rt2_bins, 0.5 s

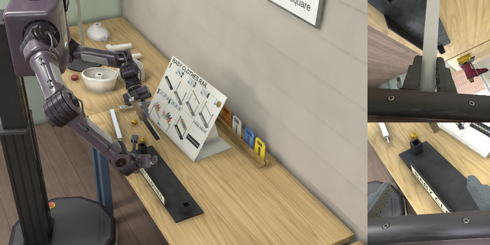R 394 -251 153, 20 82 -53, 98 -20 5, 110. L 422 -21 194, 26 -70 -67, 91 -7 42, 19. Base. Camera 382 -1884 1430, 9 82 -56, 99 -11 0

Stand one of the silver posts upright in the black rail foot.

0 128 128 128 128 128 128 0 118 131 132 111 182 175 254 128 128 128
